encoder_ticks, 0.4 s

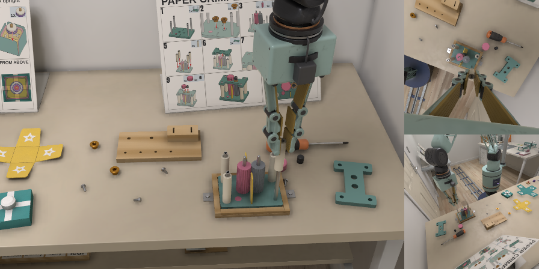R joints 57 38 88 0 55 -71, 493 -701 183, 0 0 -100, 25 -97 -1, 17. Torso joints 46. Base. Camera -322 -510 869, 77 -3 -63, -5 -100 0
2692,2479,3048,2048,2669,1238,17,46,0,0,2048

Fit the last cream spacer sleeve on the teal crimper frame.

2692,2486,3054,2048,2655,1238,9,46,0,0,2048
